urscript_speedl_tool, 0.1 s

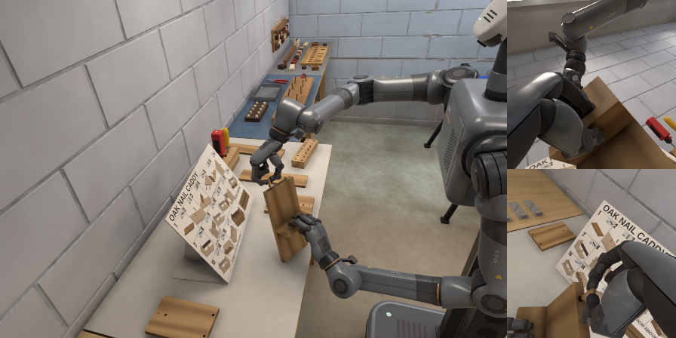R -7 616 815, 11 97 -22, -98 7 -19, 0, tips 18 36 106, 25 55 108, 6 45 63, -14 43 57. L 78 749 774, -62 18 76, 3 98 -20, 9, tips 17 -32 123, 25 -59 125, 6 -57 124, -13 -56 121. Base. Camera 892, -5 57 82, 100 8 0

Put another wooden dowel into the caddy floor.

speedl(in_tool([-0.003, -0.002, 0.019, -0.04, 0.01, -0.01]), a=5) # right
rq_move(255) # right
set_thumb([0.000, 0.000, 0.000]) # right
set_index([0.000, 0.000, 0.000]) # right
set_middle([0.000, 0.000, 0.000]) # right
set_ring([0.000, 0.000, 0.000]) # right
speedl(in_tool([0.000, 0.000, 0.000, 0.00, 0.00, 0.00]), a=5) # left
rq_move(255) # left
set_thumb([0.000, 0.000, 0.000]) # left
set_index([0.000, 0.000, 0.000]) # left
set_middle([0.000, 0.000, 0.000]) # left
set_ring([0.000, 0.000, 0.000]) # left
set_base([0.000, 0.000, 0.00])
